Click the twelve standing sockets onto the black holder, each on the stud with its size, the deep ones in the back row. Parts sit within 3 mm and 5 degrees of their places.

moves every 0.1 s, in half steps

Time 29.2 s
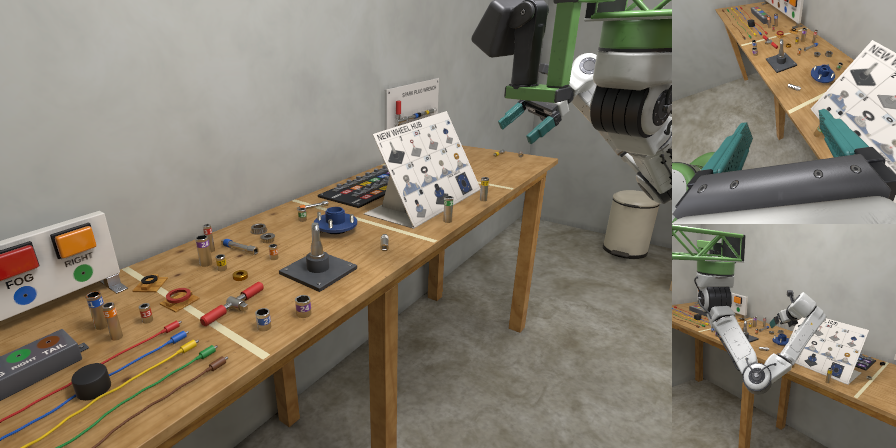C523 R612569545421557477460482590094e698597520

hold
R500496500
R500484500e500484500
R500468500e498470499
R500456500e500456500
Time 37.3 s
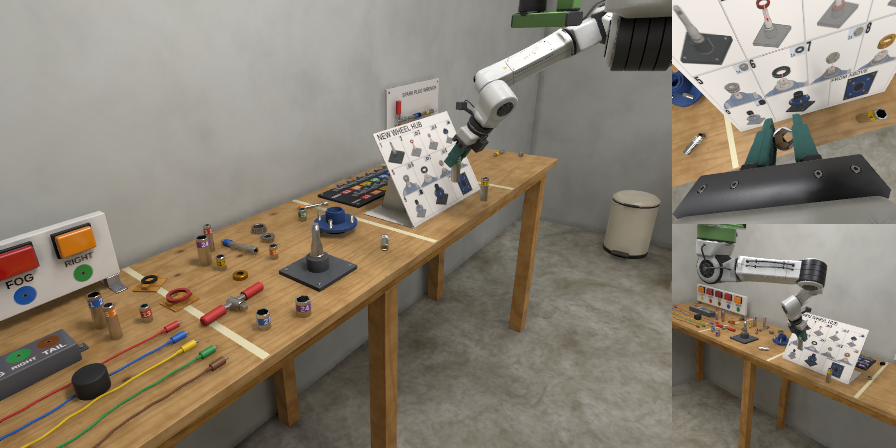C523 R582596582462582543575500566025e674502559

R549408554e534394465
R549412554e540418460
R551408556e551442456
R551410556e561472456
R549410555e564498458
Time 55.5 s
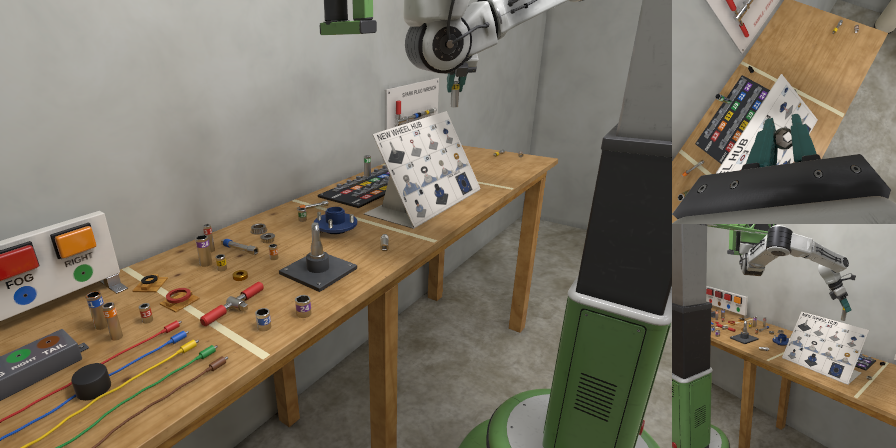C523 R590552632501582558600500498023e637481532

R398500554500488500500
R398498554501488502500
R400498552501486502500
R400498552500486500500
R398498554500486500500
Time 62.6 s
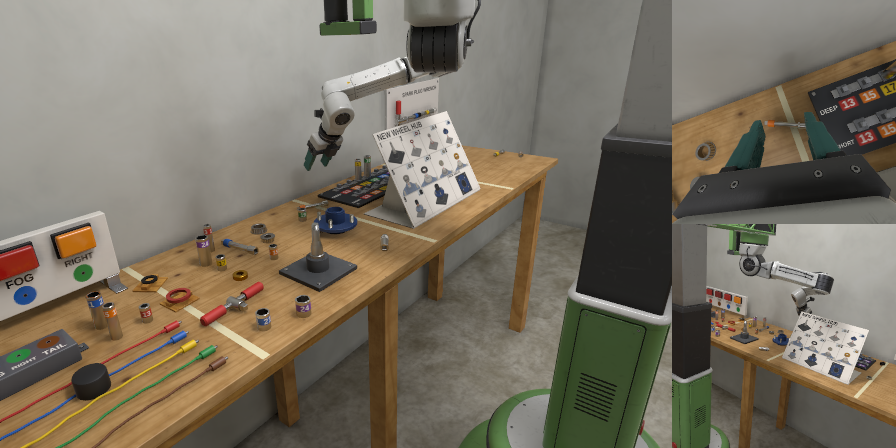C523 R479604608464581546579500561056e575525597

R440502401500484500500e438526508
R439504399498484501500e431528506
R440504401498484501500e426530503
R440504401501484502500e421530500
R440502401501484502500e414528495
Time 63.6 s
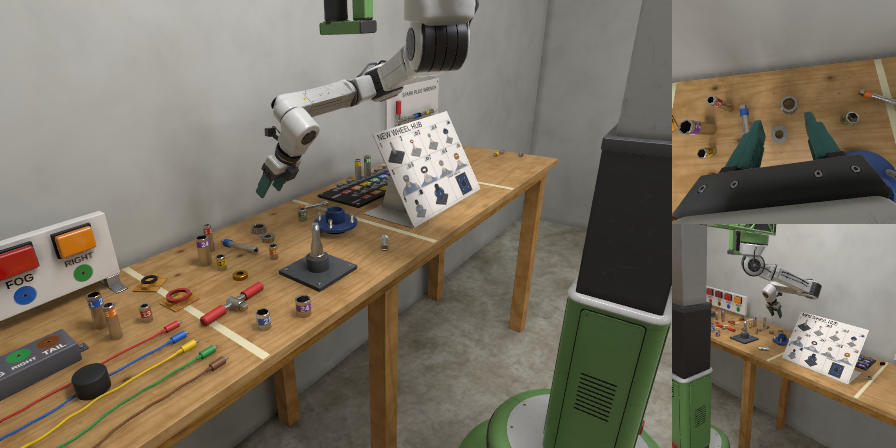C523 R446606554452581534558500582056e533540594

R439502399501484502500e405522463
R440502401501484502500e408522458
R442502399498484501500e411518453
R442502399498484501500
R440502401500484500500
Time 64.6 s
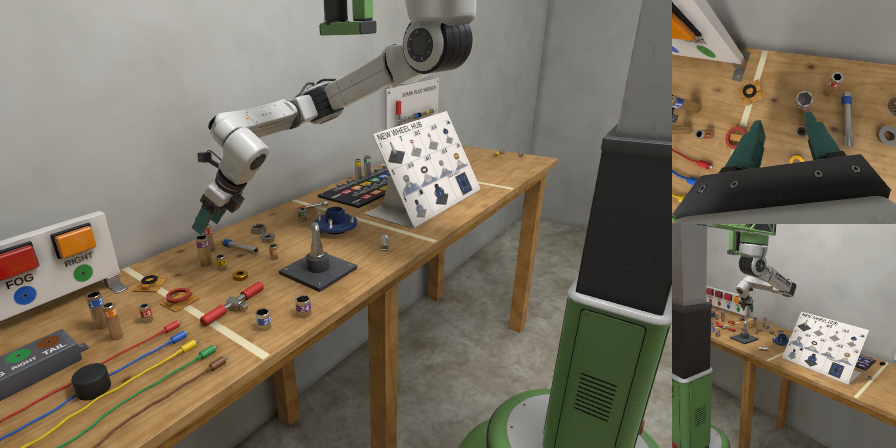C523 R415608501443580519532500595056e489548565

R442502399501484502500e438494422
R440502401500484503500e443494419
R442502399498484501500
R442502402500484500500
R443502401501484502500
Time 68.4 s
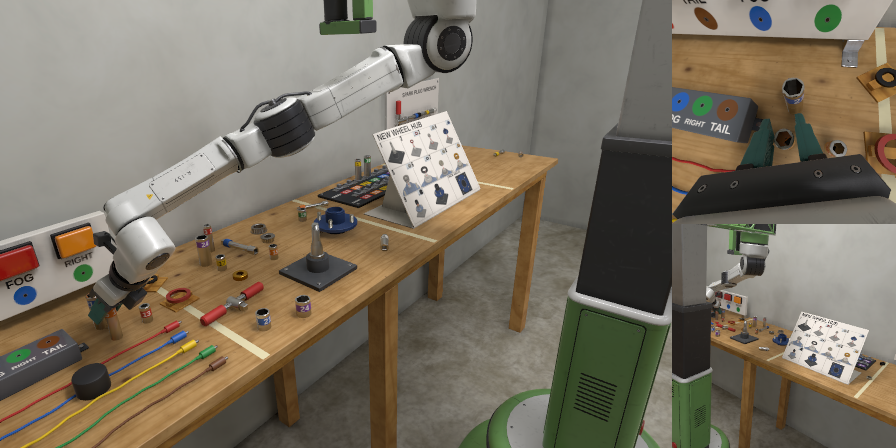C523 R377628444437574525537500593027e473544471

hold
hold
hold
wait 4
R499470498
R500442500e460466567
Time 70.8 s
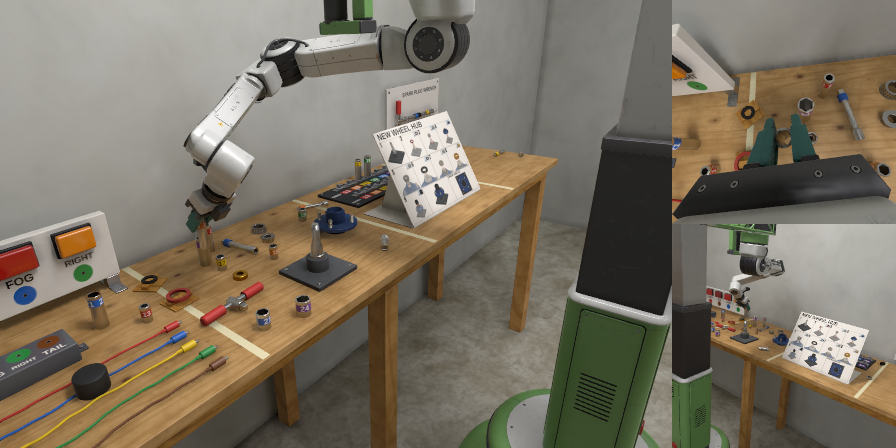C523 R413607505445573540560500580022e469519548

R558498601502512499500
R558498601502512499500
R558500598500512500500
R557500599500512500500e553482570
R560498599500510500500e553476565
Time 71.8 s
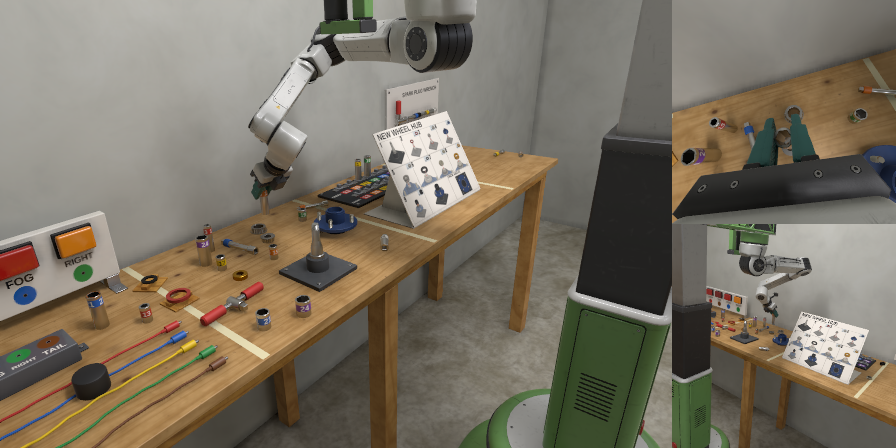C523 R443607557455573551575500567022e499511584

R557496599500512500500e577476547
R558498598500510500500e578474541
R560498599500510500500e574468534
R558500598500512500500e573472529
R558498598500512500500e575474525
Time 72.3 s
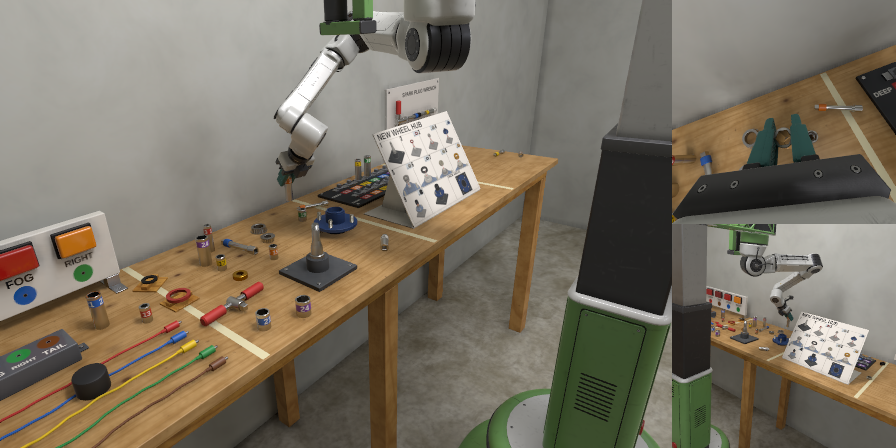C523 R456607581459573555580500560022e519504594

R558498598500512500500e574476521
R558498598500510500500e573478517
R558498598502510499500e588490519
R560498599502512499500e591502516
R558498598501512502500e590506512
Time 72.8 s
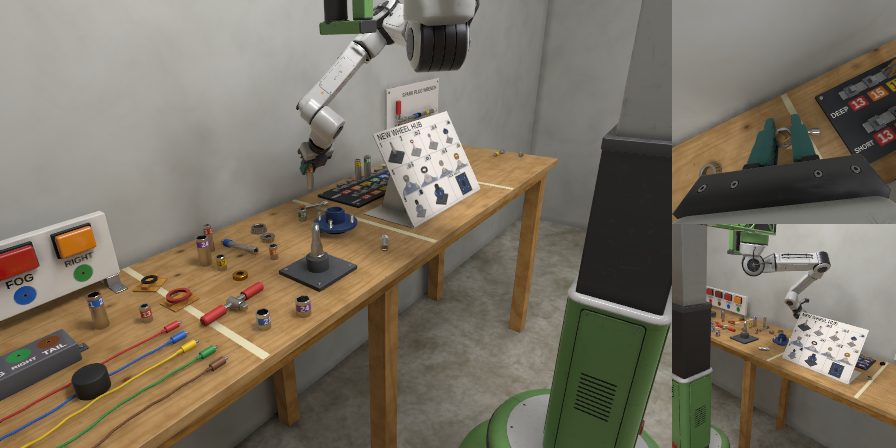C523 R473607609466573559587499550022e541500599

R557498596501510502500e593512507
R558498598500510500500e585510503
R560498599500512500500e571508499
R558498598501512502500e568510496
R560500596500512500500
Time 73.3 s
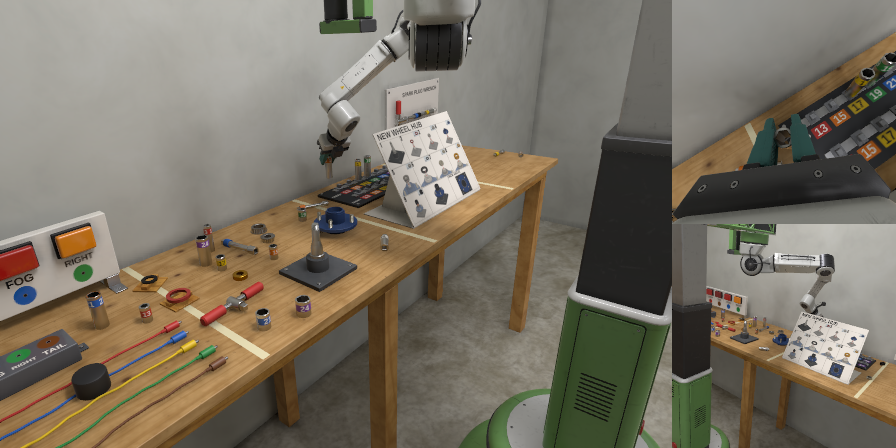C523 R488607635472573563591500541022e561503600

R558496598500510500500e553512494
R558496598500510500500e547514493
R556516589501510502500e527526498
R546534577501510502500e519542497
R531548548
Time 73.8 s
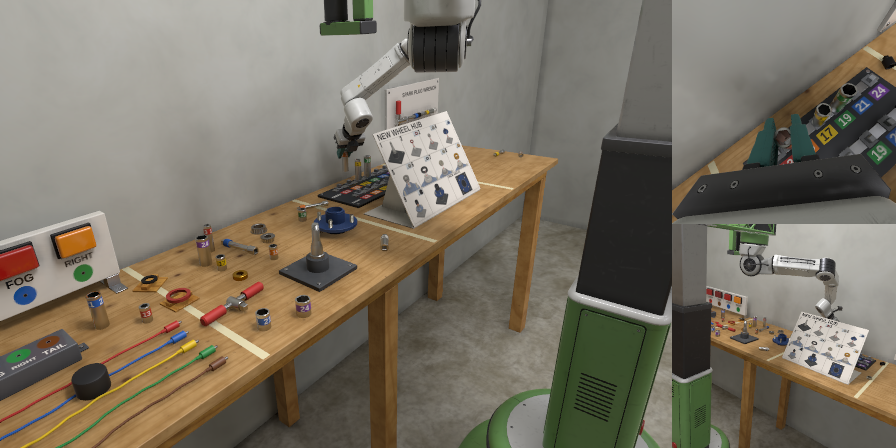C523 R502610659478572565595500532022e571509599

R517548522e509552498
R504532505e502534499
R500514500e502520499
Re500502500
hold
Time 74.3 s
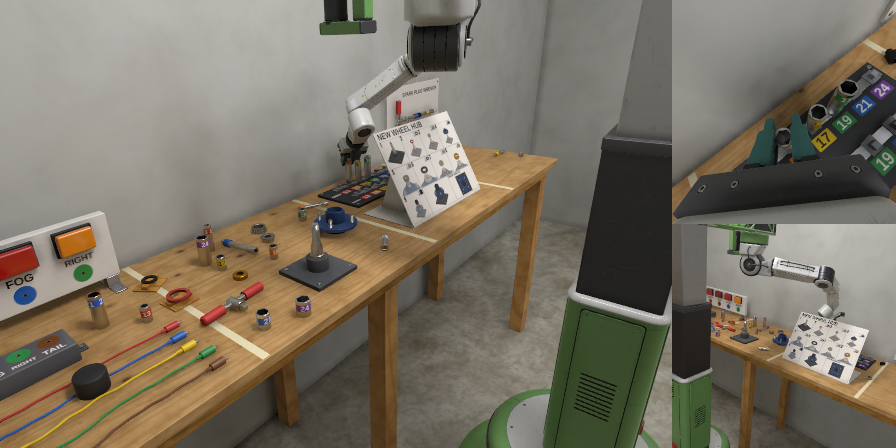C523 R505617662478572566595500532022e572516599

hold
hold
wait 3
R499506498
R499514498
R500518500
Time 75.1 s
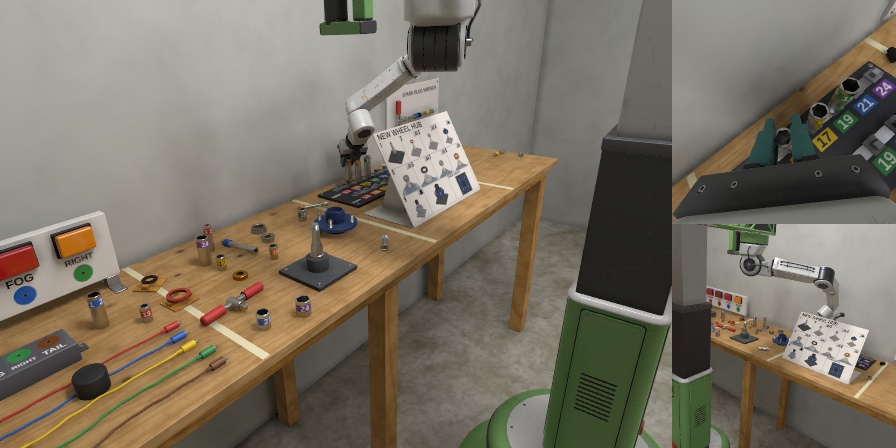C523 R504619661478572565595500532022e571518599

R501518502
R500518500
R500522497
R500524497
R500526497
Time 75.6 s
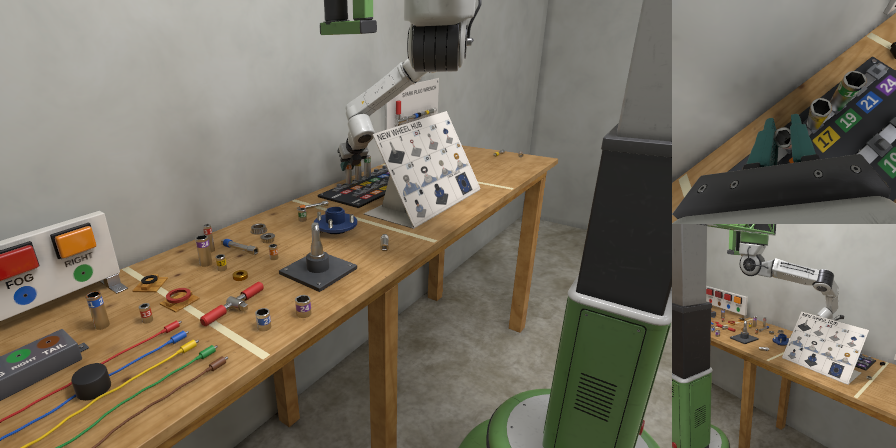C523 R504622662478572566595500532022e571521598

R500522500
hold
hold
R500510497499500498510
R500502497499500498509
R500500497
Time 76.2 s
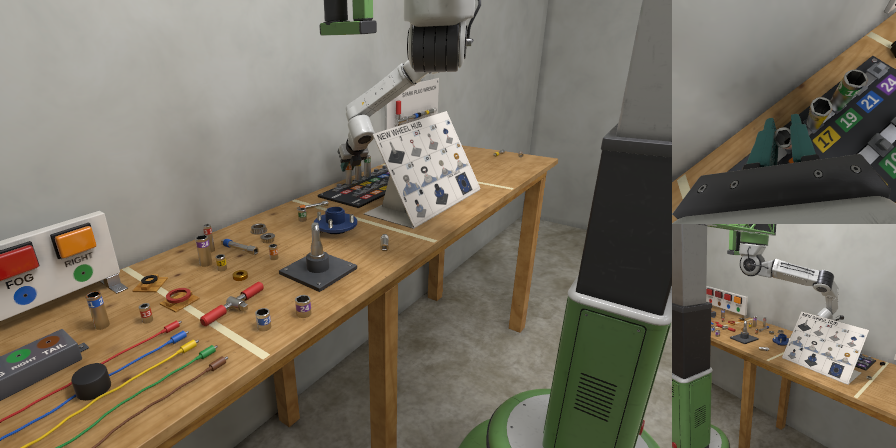C523 R504623662478572566595500531022e571522598

hold
hold
hold
hold
hold
R502472496e500470503
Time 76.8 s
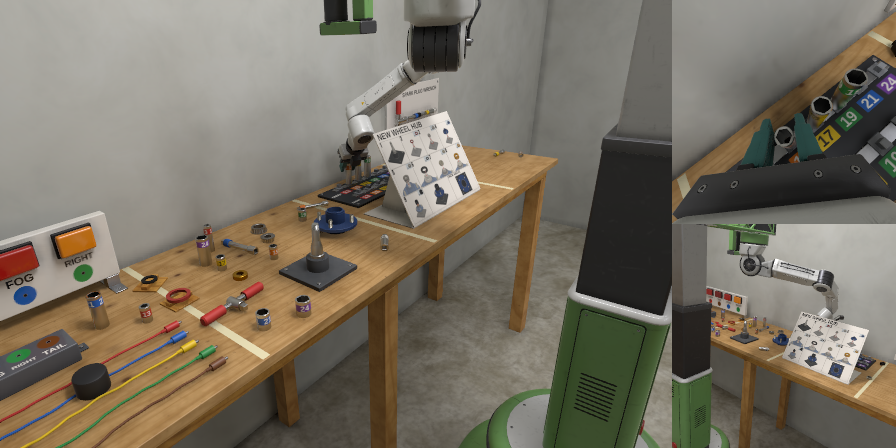C523 R504623661478572566595500532031e571522598

R502440490
R500412482
R494406471498500501540
R468426448499494498540e503438497
R446460425497486497540e483460502
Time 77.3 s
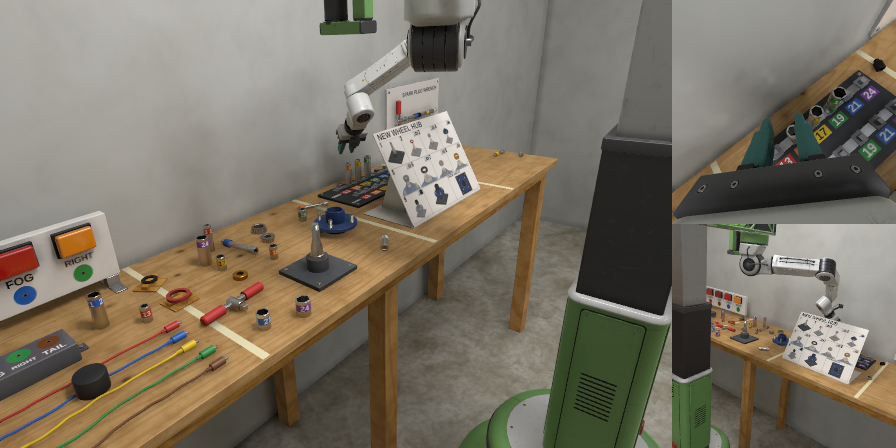C523 R502603655478572565594500533031e575505598

R427488413497482497540e468488506
R426500411499482498540e464502507
R423504411497482500540e457508508
R423508411496484498500e454514508
R426506411497484497500e448516508
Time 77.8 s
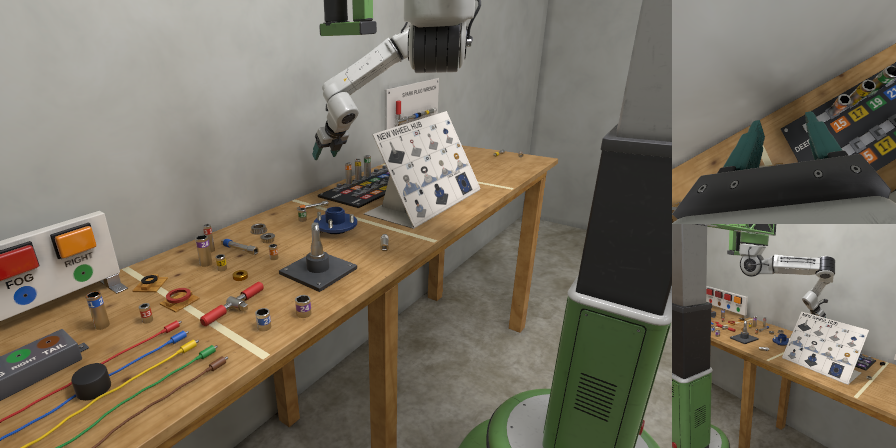C523 R483603632469575559588499547063e565505600

R424506410499484498500e440518507
R424506410499482498500e437516504
R424506409497482497500e433518502
R426506411497484497500e429522501
R424504412497484500500e426516498
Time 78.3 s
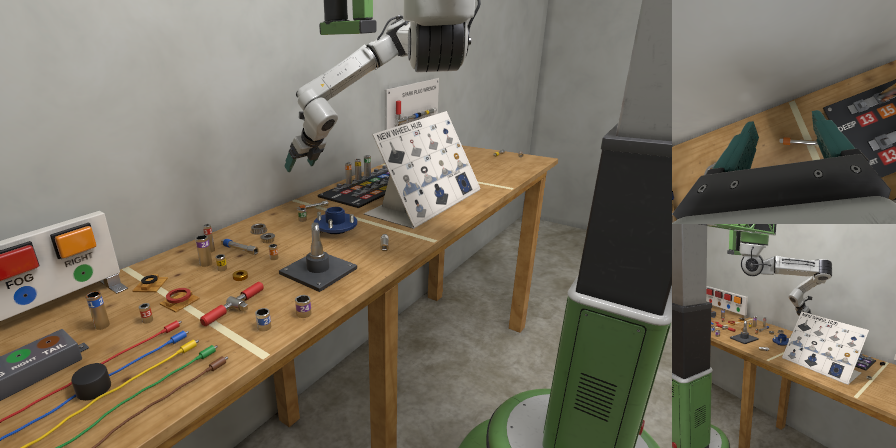C523 R463604608462576553580498560076e548510601

R424508409497482500500e424518492
R424504409499482498500e421518489
R424506409497482497500e422520486
R424508409497484497500e418518481
R426504411499484498500e418518476
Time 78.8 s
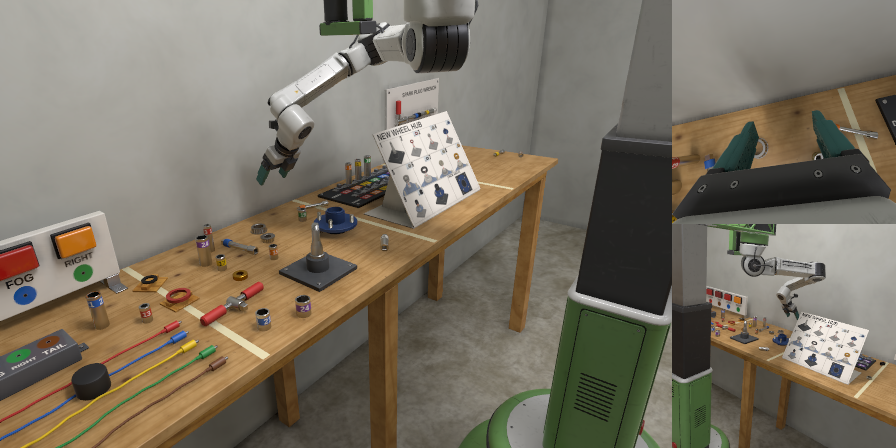C523 R445606587456578545570498571076e527515597

R426506411497484500500e420518472
R427506410497482500500
R424504409499482498500
R426504408497482497500
R427506410497484497500e421514452
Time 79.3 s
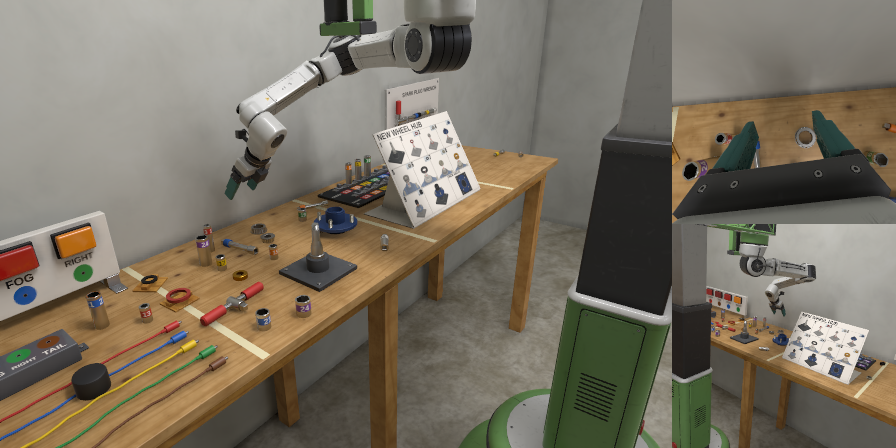C523 R426607564451579537559499581076e507520588

R426504411497484500500e423510448
R424506409497482500500
R428512411497482500500
R435516419499484498500
R456528446499488498500
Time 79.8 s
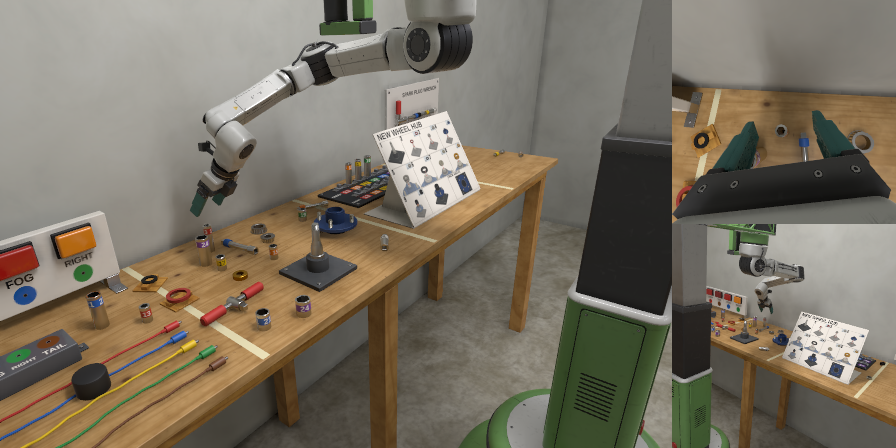C523 R405610538448581527545499589076e489524574

R478536474
R495528494
hold
hold
hold
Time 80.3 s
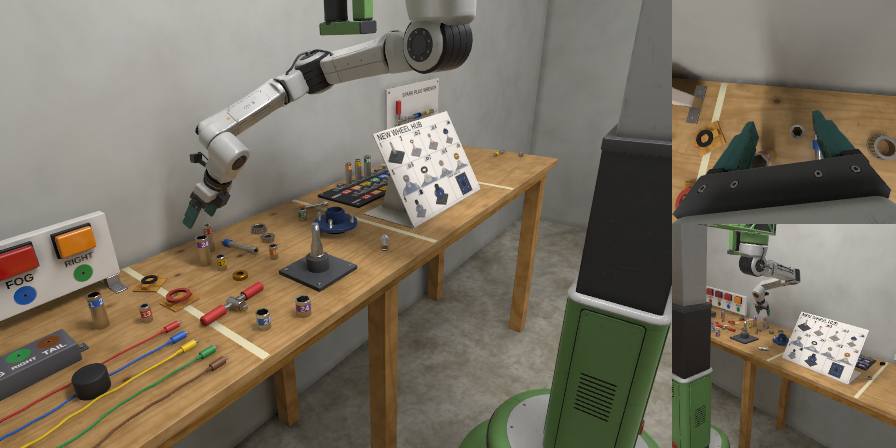C523 R402616535447581525543500590076e486529570

hold
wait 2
R500512513501506504460
R500526524505514509500
R501540526506516510500e498528489
R500544518505514509500
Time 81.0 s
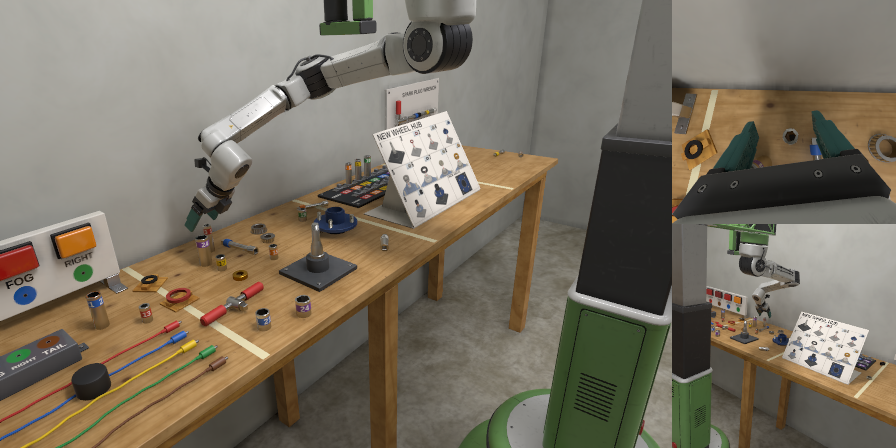C523 R402619538446579530548500588075e486532570

R499540511502510506500
R501532504503506503500
R500516500501502502500
hold
hold
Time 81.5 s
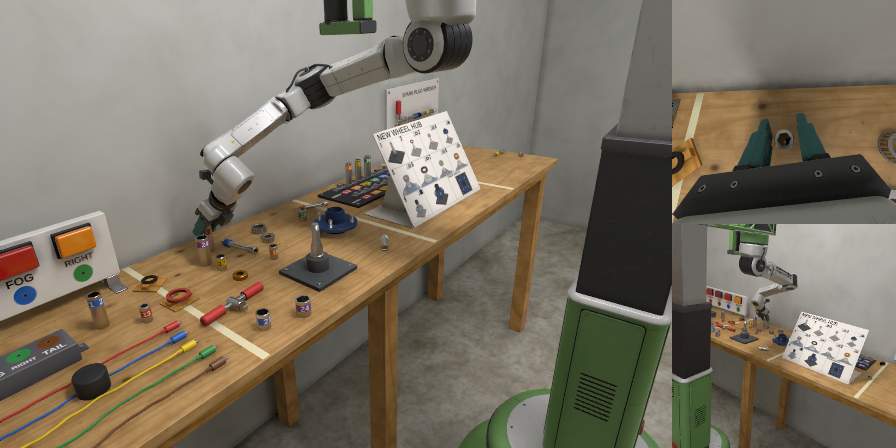C523 R402627540445576535553500585036e486537567

R502500499500500500464
hold
hold
R500500500
hold
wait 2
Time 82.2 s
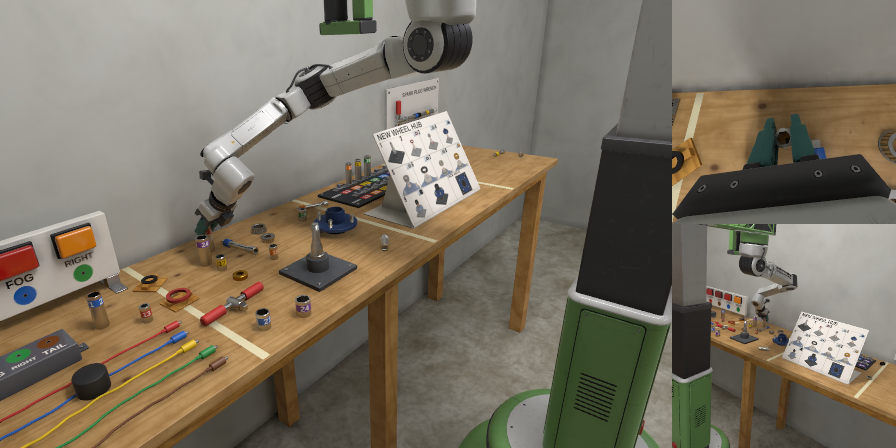C523 R402628540445576535553500585021e486538567

hold
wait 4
R500472500
R503442503
R512414514
R524408527500502500500e525436544
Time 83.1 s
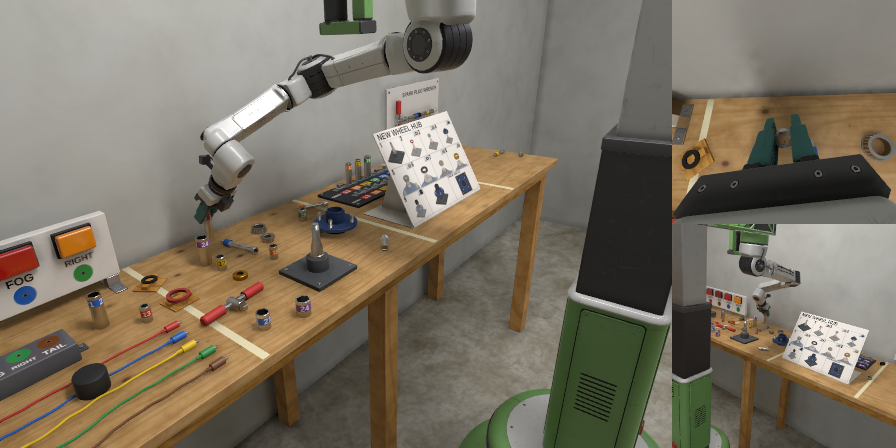C523 R404615542445576535553500585021e487532571

R542426551e542440554
R559454571500504500500e561456561
R571480584500504500500e571468560
R572492586500504500500e575474556
R573500587500504500500e580478553
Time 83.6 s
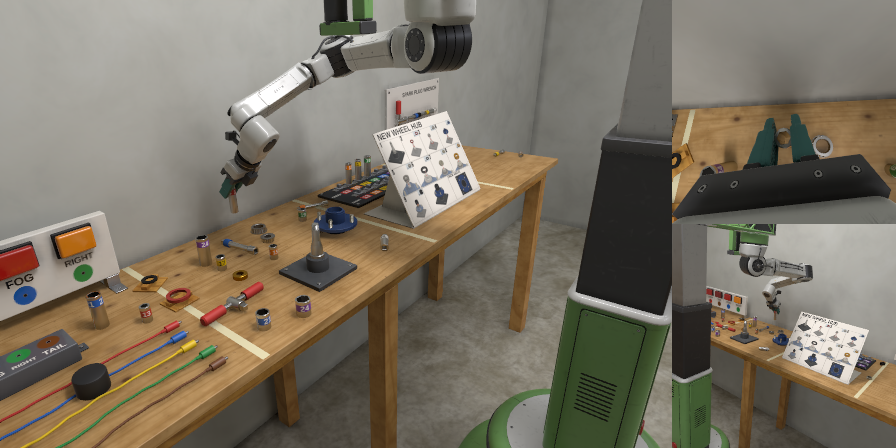C523 R420607561446576537556500583021e503520586

R573498587500504500500
R573498587500504500500
R572500586500504500500e585478537
R573500587500504500500e584476530
R573498587502504499500e583474526
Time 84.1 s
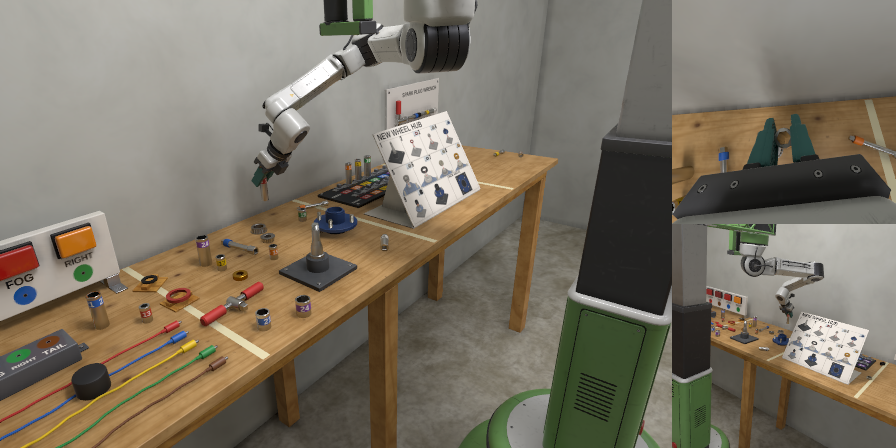C523 R439607584447576538559500581021e525515597

R573498587500504500500e583472523
R572500586500504500500e578474517
R572498586500504500500e579474511
R573498587500504500500e575472507
R575498586500504500500e569474504
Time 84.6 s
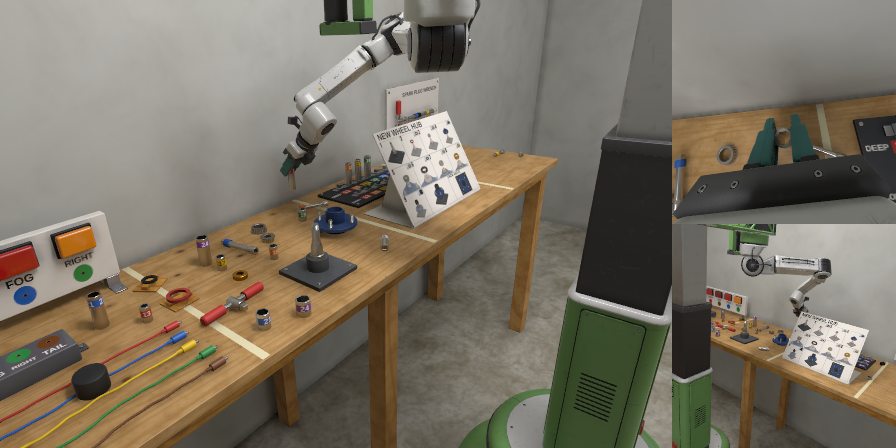C523 R458607607448576540562500579021e546508601

R575498586e575488501
R572498586500504500500e575494498
R573500587500504500500e573498495
R572498586501504502500e566498493
R573498587501504502500e549482492
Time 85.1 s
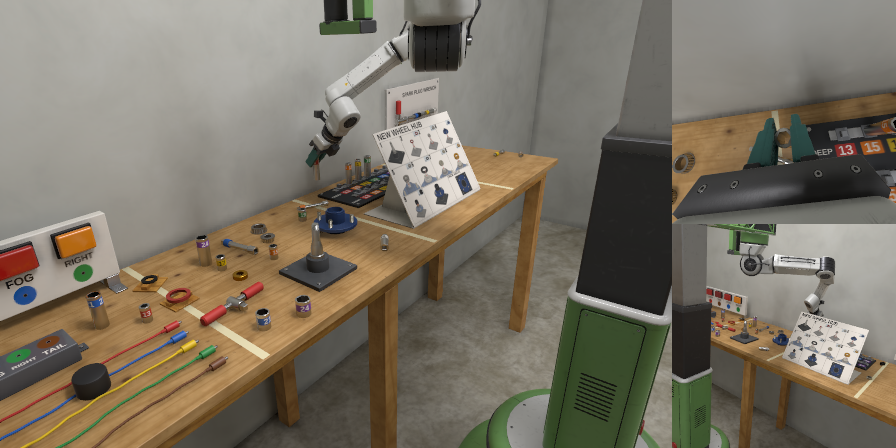C523 R477607629449575542564500577021e565506600

R573498587500504500500e536480493
R570502584e522480494
R565518576500504500500e509494498
R554538562
R531548536
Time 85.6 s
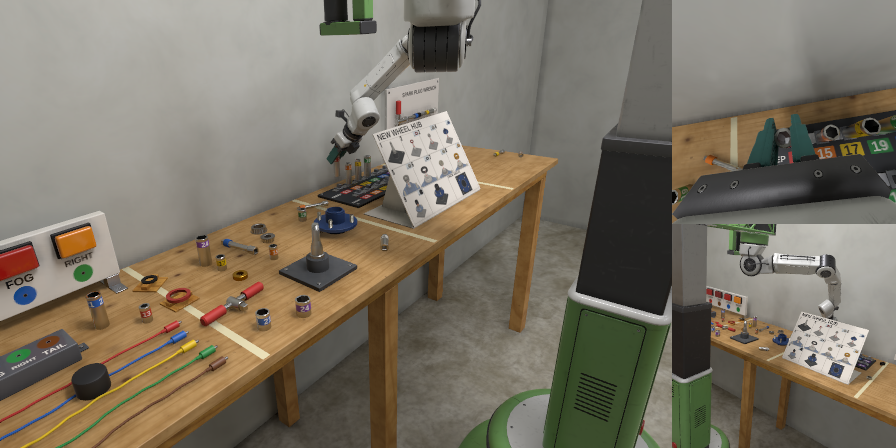C523 R493612649450575544566500575021e569503599

R513546515
R503528503
hold
hold
hold
hold
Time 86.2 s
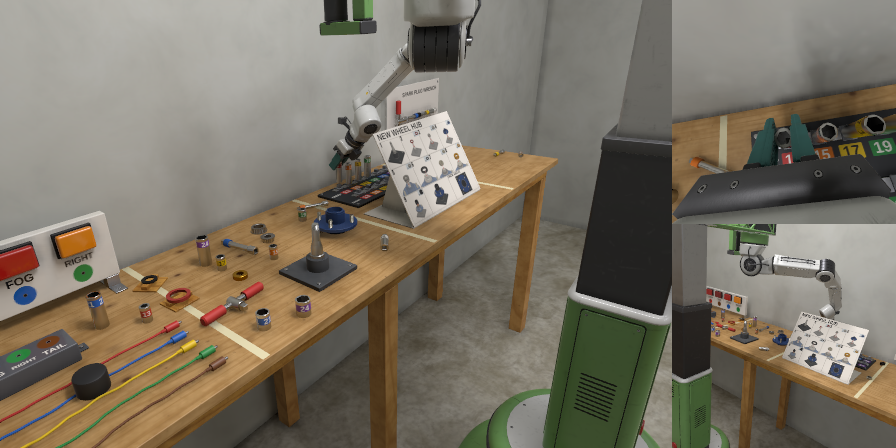C523 R494617650451575544566500575021e569509599

R500508500
R500516500
R500520497
R500518497
R502520499
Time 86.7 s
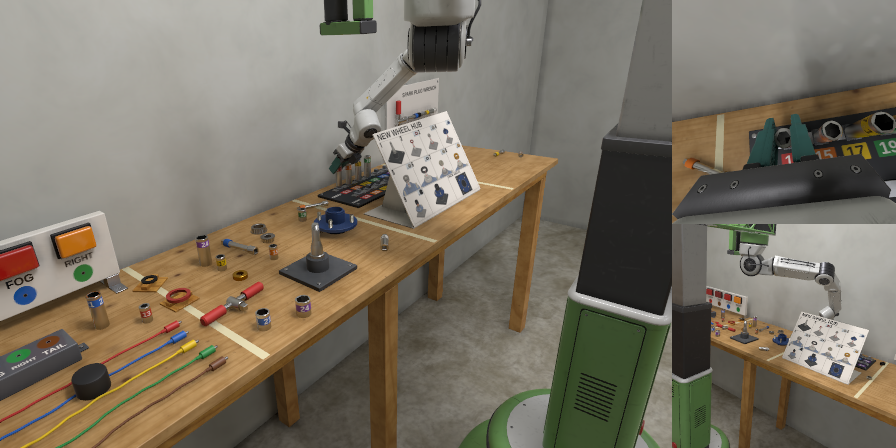C523 R493620650450575544566500575022e569512599

R502524499
R502526499
R502530499
R502530499
hold
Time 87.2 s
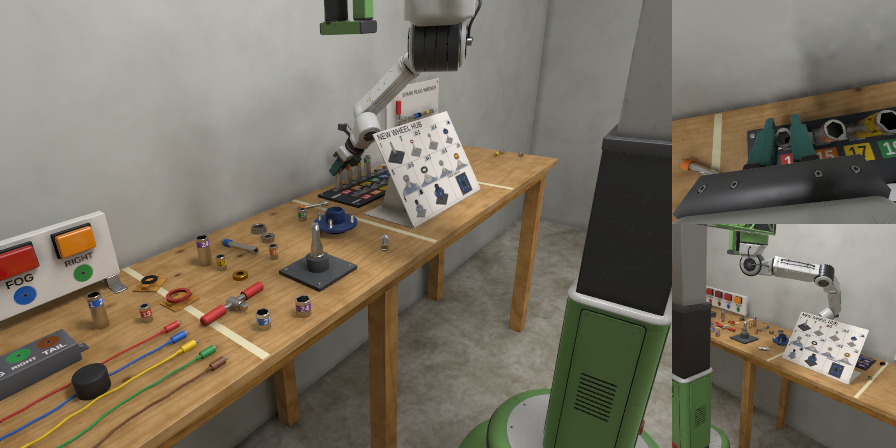C523 R493623650450575544566500575022e569515599

hold
R502512499499502498510
R502502499499502498509e496496501
R502500499e496494501
Re496496501
hold
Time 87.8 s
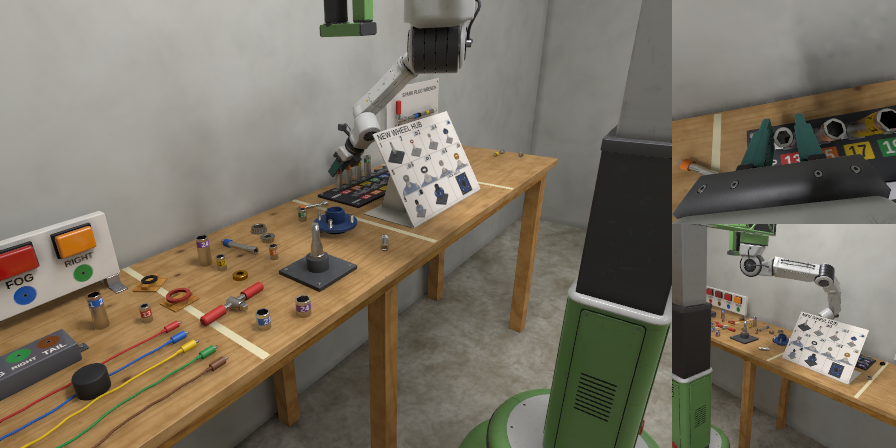C523 R493623650451575544567500574031e569515599

hold
hold
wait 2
R505472496
R508440491
R508412485e518416493
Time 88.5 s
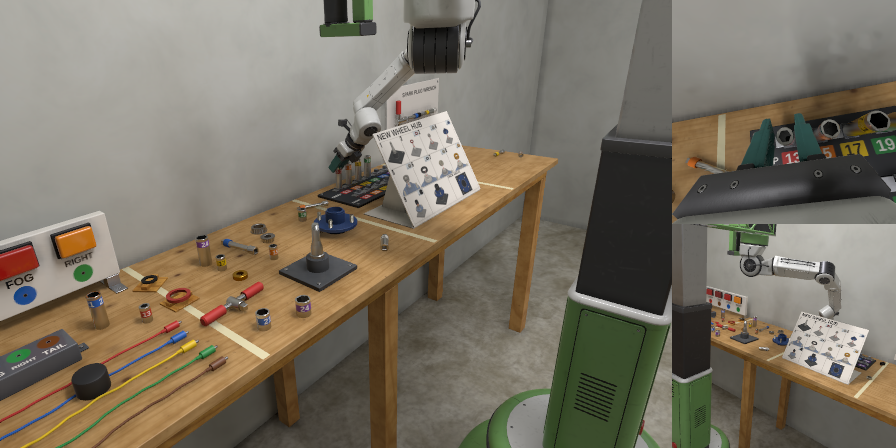C523 R494617649451575544567500574030e571509599

R502406472500498500540e518414490
R483428443500494500540e526442488
R464464415499490498540e523490493
R448490400499490498540e513524499
R442504397499490498539e505540503
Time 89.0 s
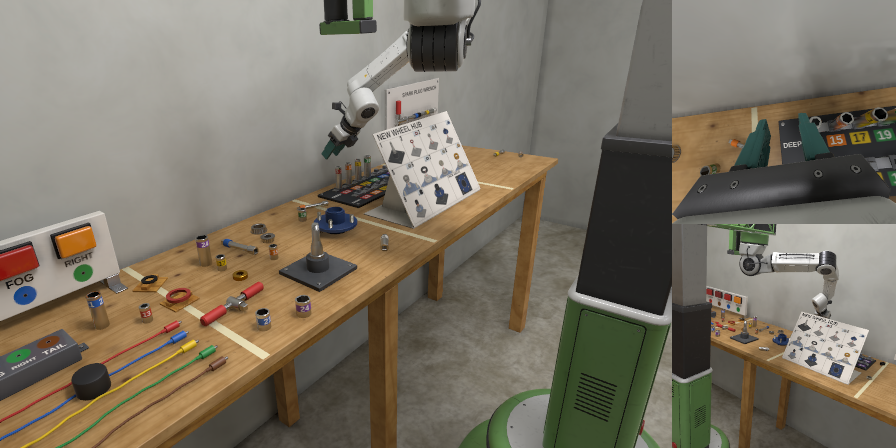C523 R488602633449576541563500578046e576500597

R442510397499490498500e492548507
R442510397502488499500e482544507
R442510397500488500500e471544509
R444510395499490498500e463546509
R444508398499490498500e455542510
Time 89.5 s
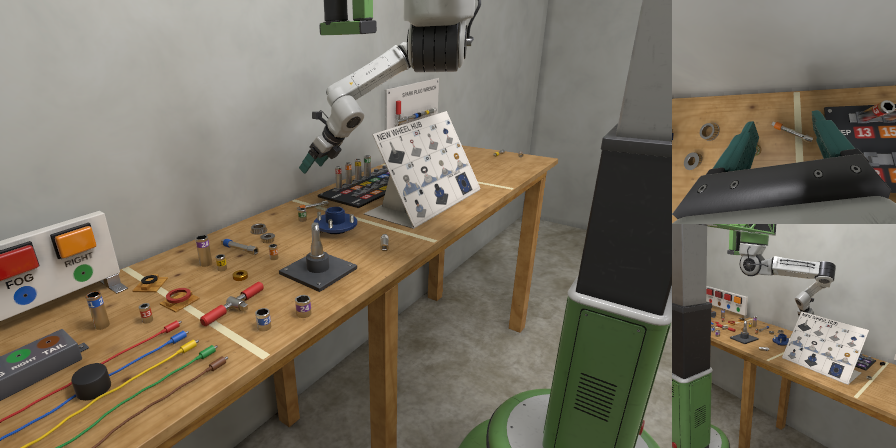C523 R473605606446576536555499583076e571512599

R444510395499490498500e446546507
R442508397499490498500e437542507
R444510395499490498500e429544503
R442508397500488500500e422544499
R445510397502488499500e418546494
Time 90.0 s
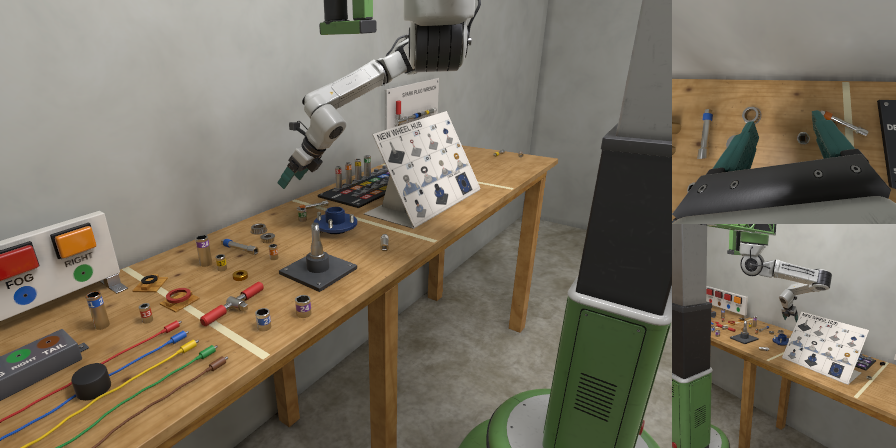C523 R458607579444577530547499588076e554523600

R445510397500488497500e410544488
R444508398499490498500e409542484
R444510398499490498500e405542476
R445510397499490498500e406540471
R444508395500490500500e403536465
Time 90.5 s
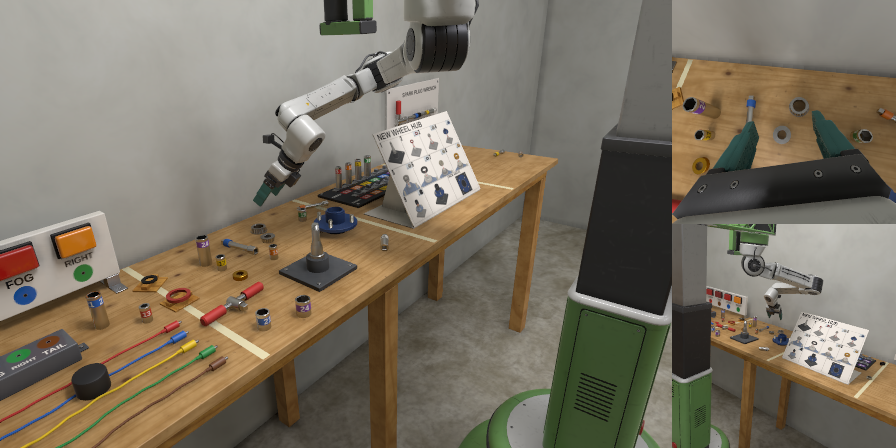C523 R444610552443578524538499592076e530534595

R445508397500490500500e405534458
R445508397499488498500e407532451
R445510397499488498500e410530445
R444508398500490500500e412526441
R444508395500490500500e415524436
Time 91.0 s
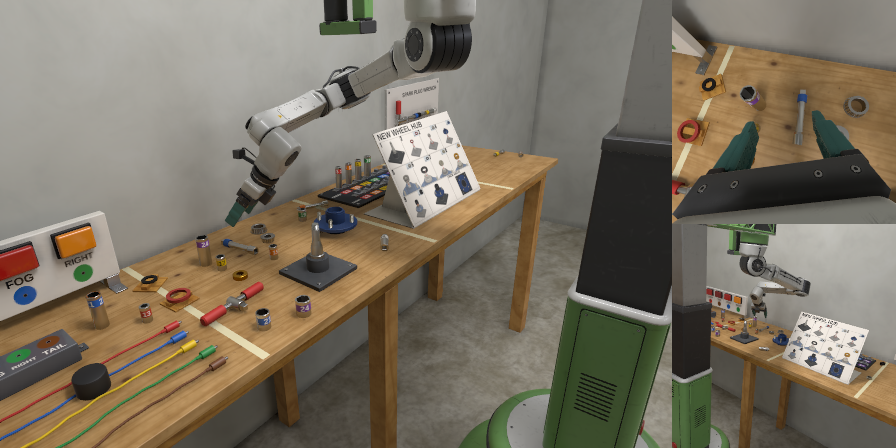C523 R431612527442579519530499595076e506542582

R445508397499490498500e420520432
R445510397499488498500
R444508398499488498500
R445508397499490498500
R445508397500490500500
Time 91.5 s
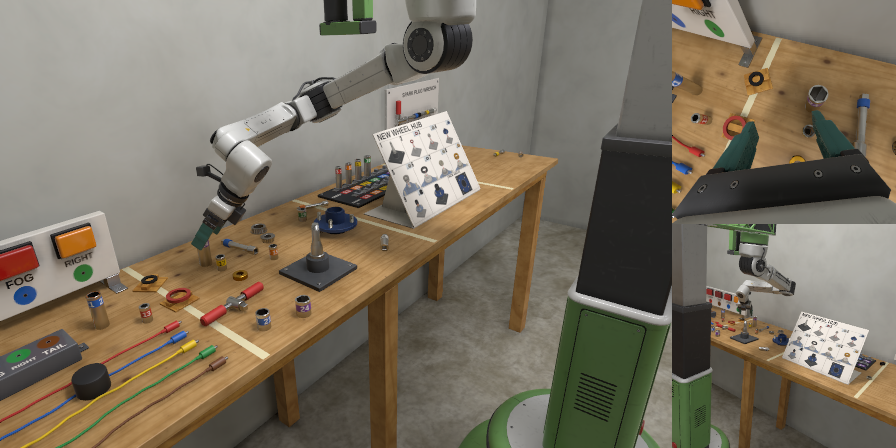C523 R414615498442580513520499598076e486547562

R447508395500488500500e441504414
R445508397500488500500e446500410
R444506398499490498500e451498407
R445508397497490500500
R446510398497488500500
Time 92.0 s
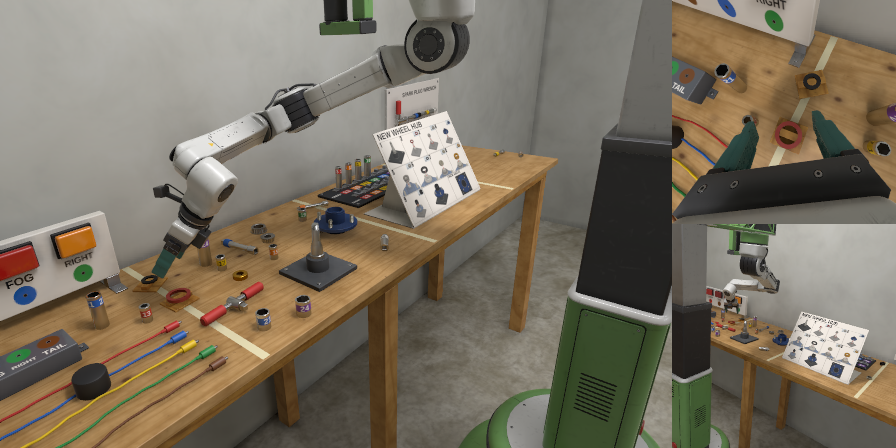C523 R400617471442581507511499599076e472548538

R446514401500488500500
R450520408500490500500
R468532438
R484538472
R495528494498498501500
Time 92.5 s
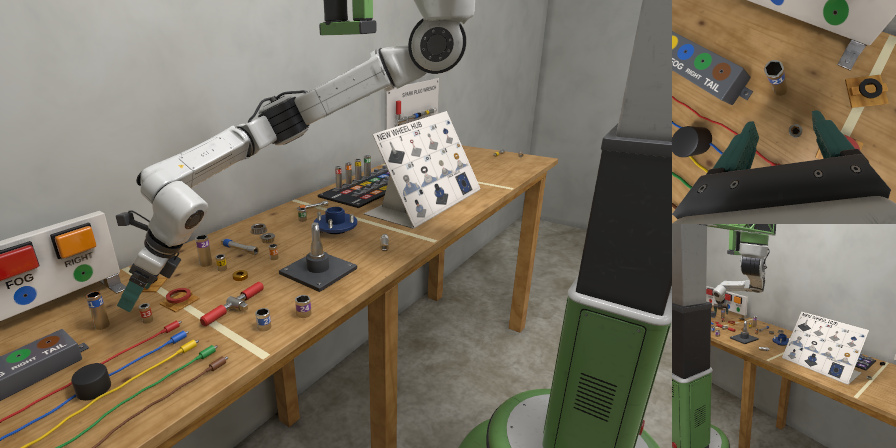C523 R390624452442581503504499600076e468550516

hold
hold
hold
hold
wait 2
Re493484498
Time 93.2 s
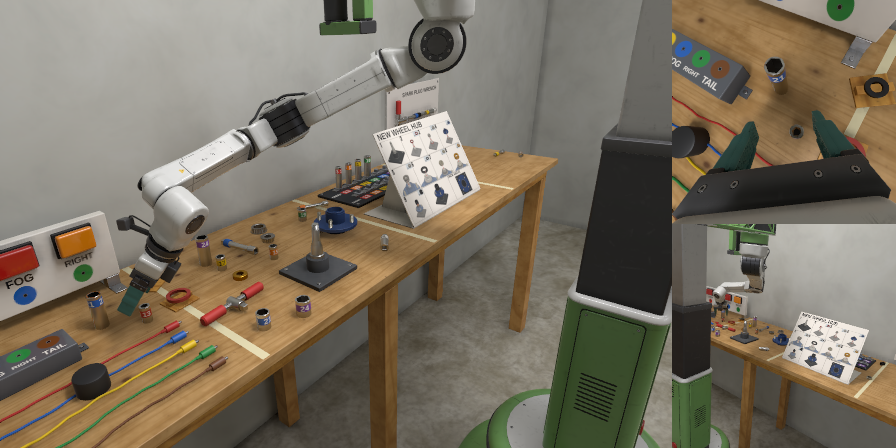C523 R390626452442581502503500600076e468550516

Re485470492
R499498498e482458489
Re483456486
Re483454483
Re484456482
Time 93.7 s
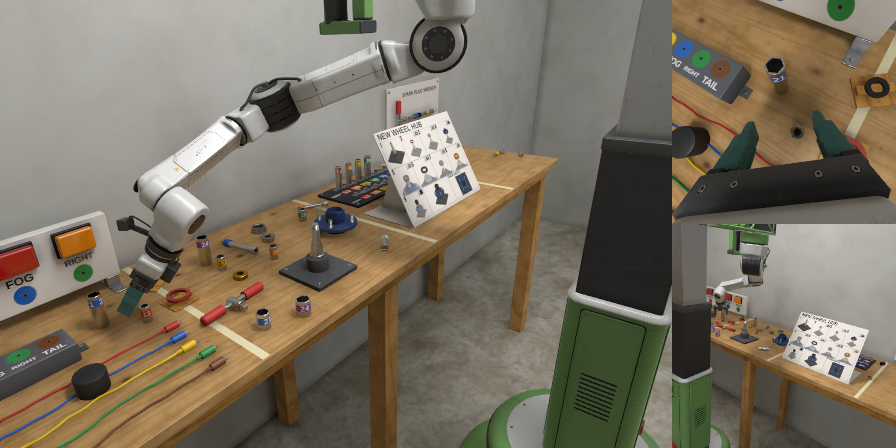C523 R390626452441581502503500600076e464540513

Re485456476
Re490466482
hold
hold
hold
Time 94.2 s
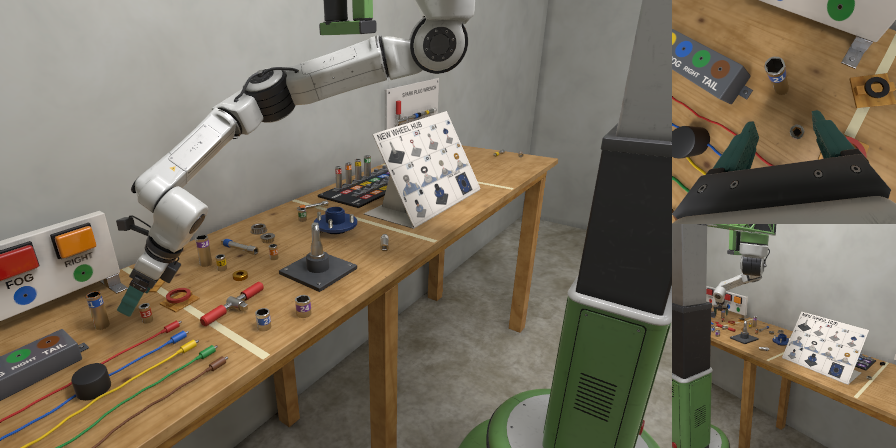C523 R390626452441581502503500600076e462534509

R500502506500508500460
R498508513500516500500
R497514515500524500500
R497518518500530500500
R497522521500534500500
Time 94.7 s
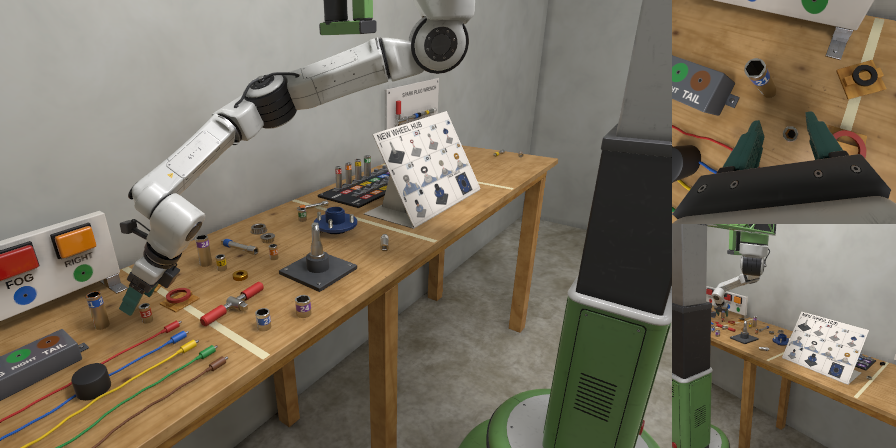C523 R389629455443581513522500598055e463536506

R497524518500534500500
R499528511500532500500
R501532507500526500500
R501530504500518500500
R500522503
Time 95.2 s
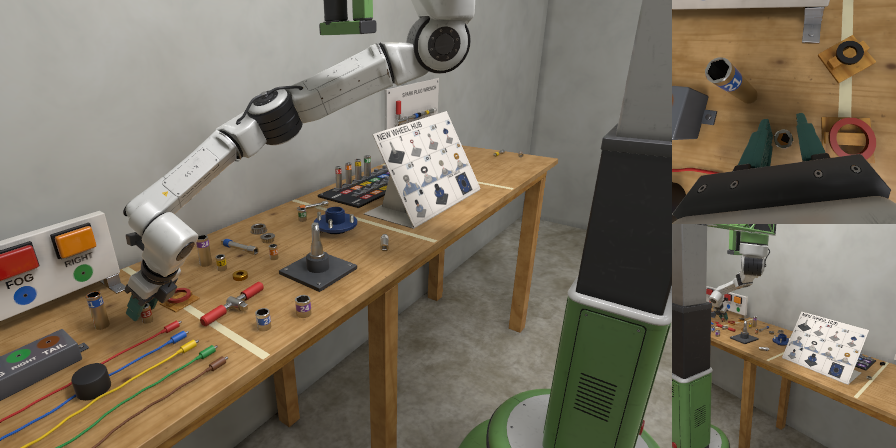C523 R388636458447581525543500590036e466543495

R501512502
R502504499501500502500
R500500500
R500500500500500500464
hold
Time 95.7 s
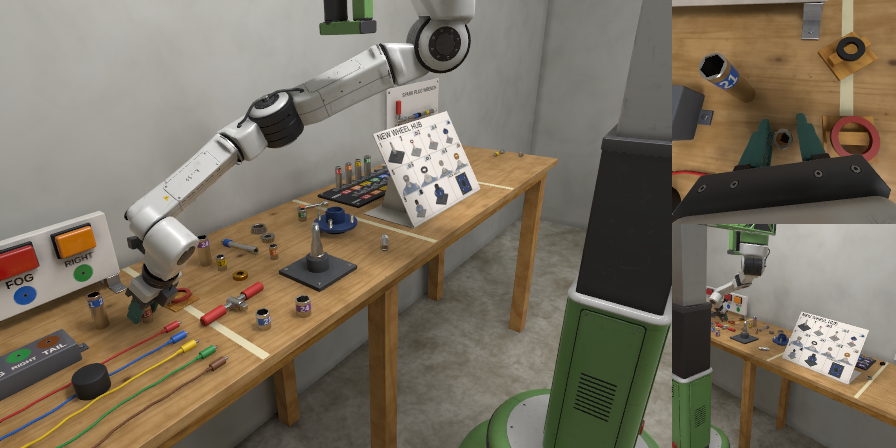C523 R389638458447581526544500590036e467544494

hold
hold
hold
hold
hold
